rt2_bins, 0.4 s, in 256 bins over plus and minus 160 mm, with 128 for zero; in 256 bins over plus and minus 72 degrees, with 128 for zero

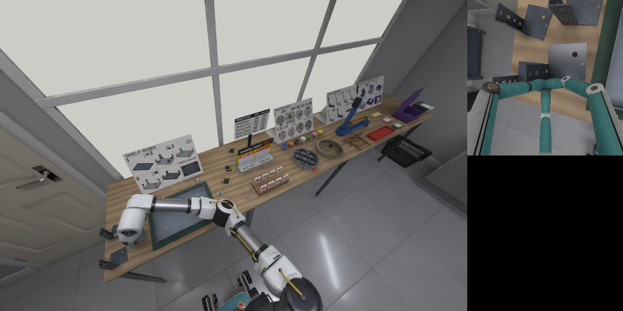R 568 333 120, 21 43 -88, -36 -80 -48, 0, tips 0 -4 199, 4 3 199, -7 5 199. Base. Camera 175 -36 957, 59 -29 -75, -44 -90 0

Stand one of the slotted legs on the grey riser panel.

0 128 52 135 118 128 161 220 128 128 128 128 128 128 128 128 128 128 128 128
